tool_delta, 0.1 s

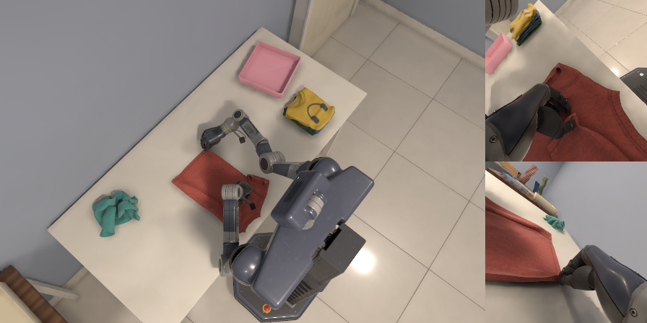R -141 1723 841, -42 88 -21, -79 -47 -40, 0, tips 13 39 126, 20 49 125, 3 49 126, -12 47 121, -28 49 109. L 39 1723 576, -12 98 -17, -60 -21 -78, 21, tips 15 -29 124, 21 -66 127, 4 -64 126, -13 -64 122, -28 -66 110. Base. Camera 1747, 2 91 41, 100 -2 0

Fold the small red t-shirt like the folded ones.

R500500500t503522492i499489496m501494497r500500500l500501500 L500497499500500500501t499500500i500501499m500500500r500498500l501499499 B500500500
